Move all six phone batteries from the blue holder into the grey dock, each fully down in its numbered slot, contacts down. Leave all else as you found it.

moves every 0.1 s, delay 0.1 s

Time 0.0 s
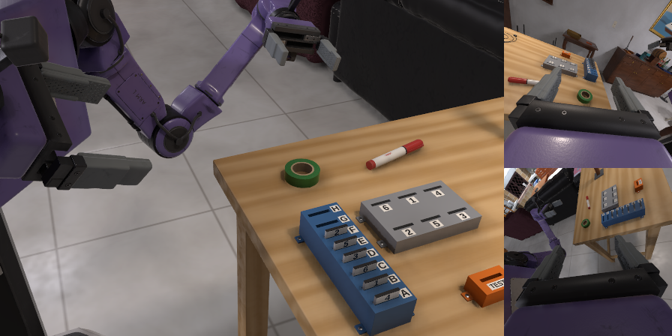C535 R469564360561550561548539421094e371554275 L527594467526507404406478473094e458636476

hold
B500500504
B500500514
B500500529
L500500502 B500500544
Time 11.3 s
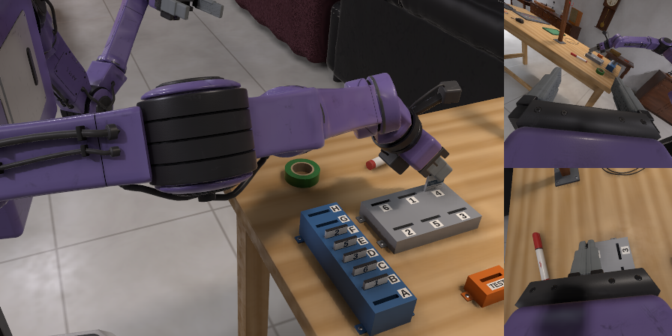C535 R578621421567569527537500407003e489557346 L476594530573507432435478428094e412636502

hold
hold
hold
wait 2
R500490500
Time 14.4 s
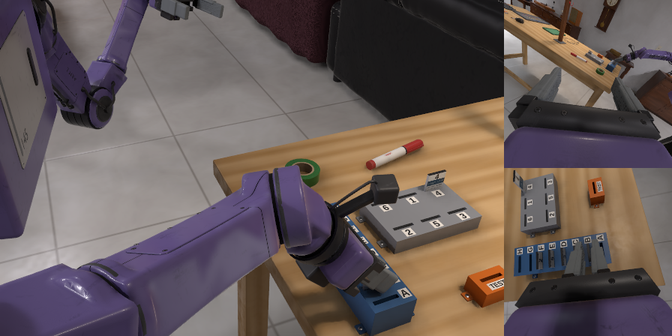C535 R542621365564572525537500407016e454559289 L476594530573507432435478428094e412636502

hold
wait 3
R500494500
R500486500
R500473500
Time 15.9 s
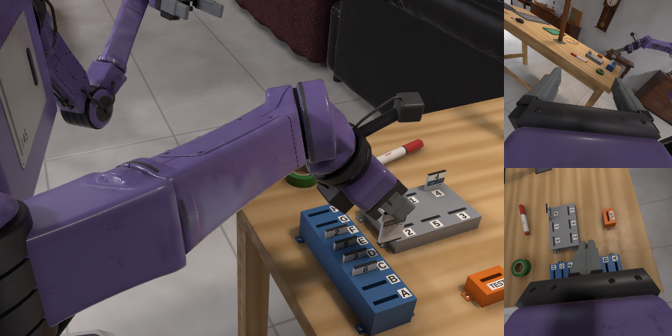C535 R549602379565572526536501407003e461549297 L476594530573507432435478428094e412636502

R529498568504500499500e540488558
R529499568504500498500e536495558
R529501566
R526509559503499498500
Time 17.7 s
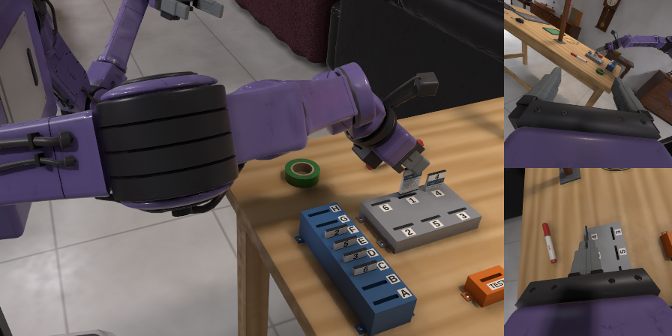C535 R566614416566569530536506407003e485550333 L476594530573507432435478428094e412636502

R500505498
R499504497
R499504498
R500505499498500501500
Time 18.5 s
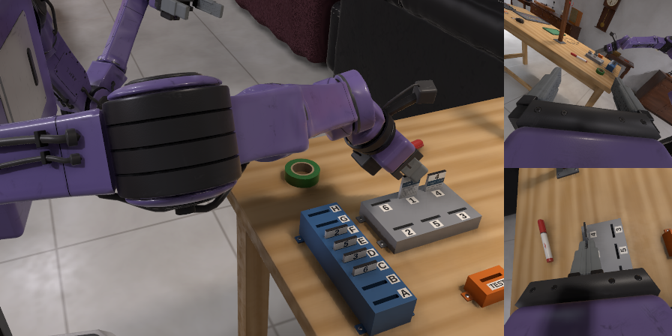C535 R566618416565570528536504407003e485550334 L476594530573507432435478428094e412636502

R501507502497500501500
R500508501
R500507501498500501500
hold
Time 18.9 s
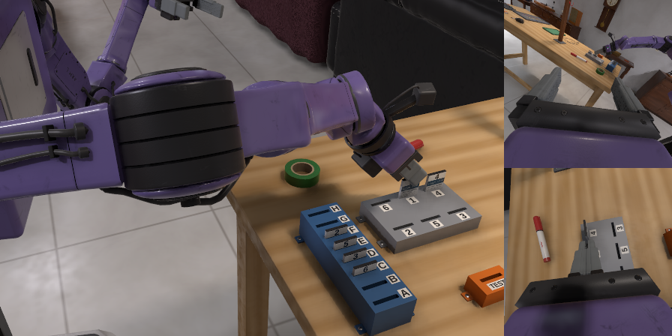C535 R566620416564572526536501407003e486551337 L476594530573507432435478428094e412636502

hold
hold
hold
R500500500500500500513
hold
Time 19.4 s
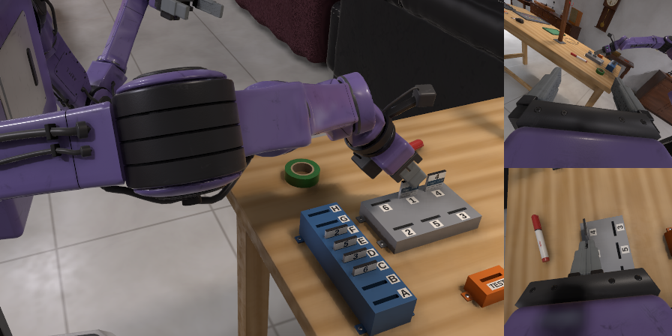C535 R566621416564573525536500407003e486551338 L476594530573507432435478428094e412636502

hold
R500500500
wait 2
R500491500
R499482498
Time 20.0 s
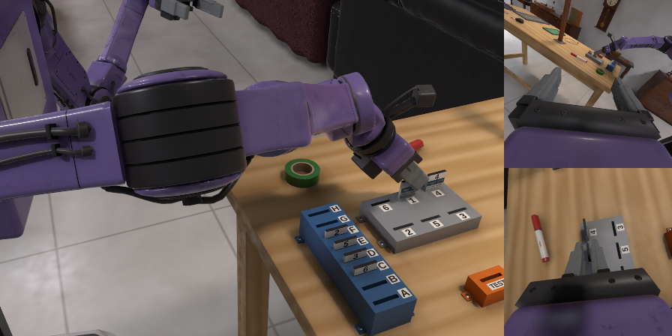C535 R566621416564573525536500407016e486551338 L476594530573507432435478428094e412636502

R493472489e493488483
R486469476
R478476460
R472485448500500501500
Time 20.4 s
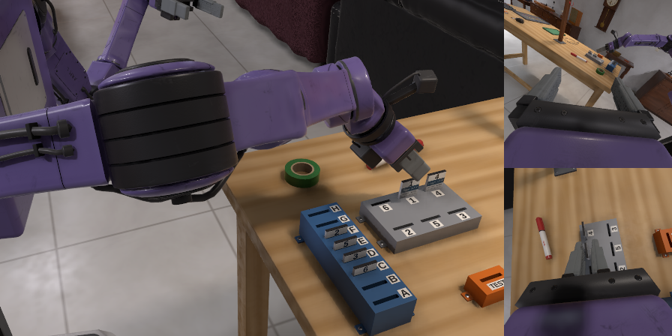C535 R564613412564572525536500407016e484548334 L476594531573507432435478428094e412636502

R467494440e471496438
R464499437499500502500e467502436
R463500437e462508436
R464502436
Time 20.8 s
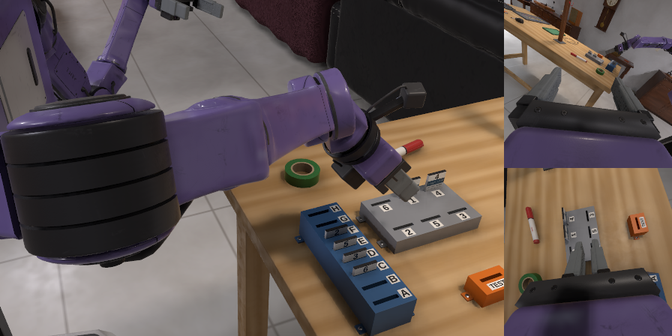C535 R554610394564573525537500407016e476545316 L476594530573507432434478428094e412636502

R465505439499500502500
R468511445
R475520459
R484527474
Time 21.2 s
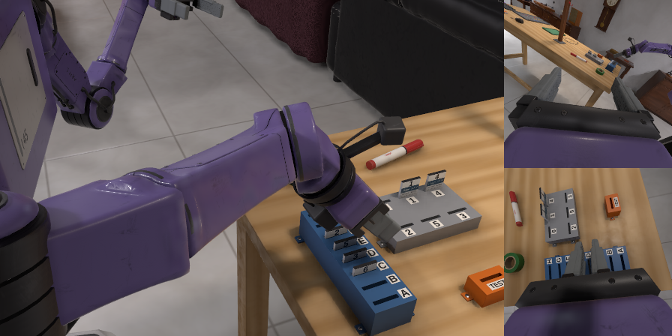C535 R543612376563574525537500407016e463550298 L476593530573507432434478428094e412636502

R492527486
R496523494
R498514498
hold
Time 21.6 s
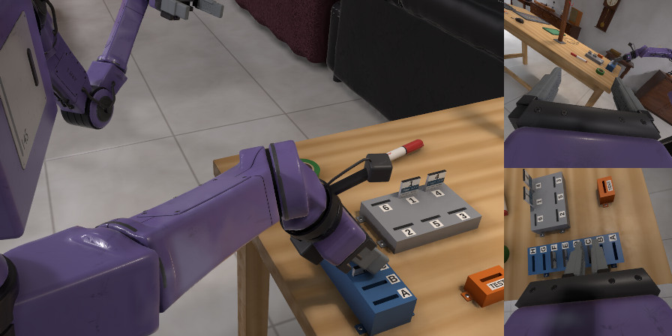C535 R540620371562574524537500407016e458555292 L476594530573507432435478428094e412636502

hold
hold
hold
R500500500500500500484
hold
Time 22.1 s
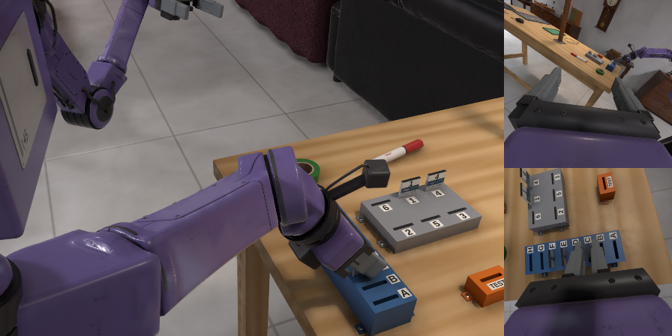C535 R540621371562574524536500407016e458555292 L476594530573507432435478428094e412636502

hold
hold
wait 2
R500494499
R500487499
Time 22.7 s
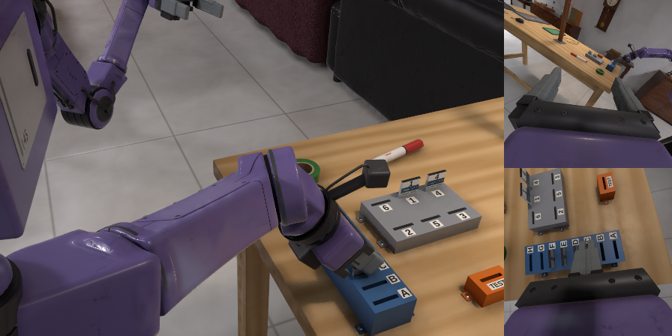C535 R540621371562574524536500407003e458555292 L476594530573507432435478428094e412636502

R500474500e494497496
R500463501
R502456506
R505457514501500500500
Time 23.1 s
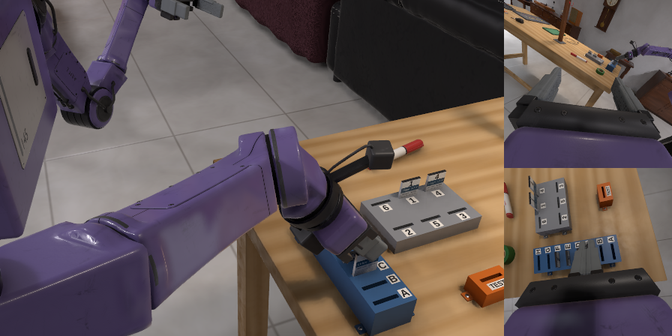C535 R540613371562574524536500407003e457554292 L476594530573507432435478428094e412636502

R511467530
R516479545502500499500
R520489558503500499500
R522495565504500499500e538482550
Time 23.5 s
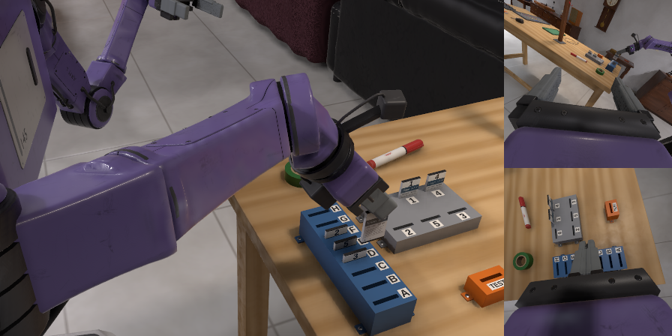C535 R543603380562574525536501407003e461547297 L476593530573507432435478428094e412636502

R523498567505500499500
R522501567505499498500
R520509559
R516518549503499498500
